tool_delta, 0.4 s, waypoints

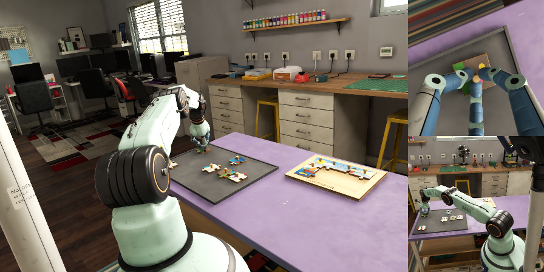R -73 524 1325, 2 94 33, 97 6 -22, 9, tips 0 -12 147, 11 6 147, -12 7 147. Base. Camera 1379, -4 34 94, 99 13 0

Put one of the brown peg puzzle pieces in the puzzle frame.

R504506476501500496491t500506496i493496495m507496495 B500500500
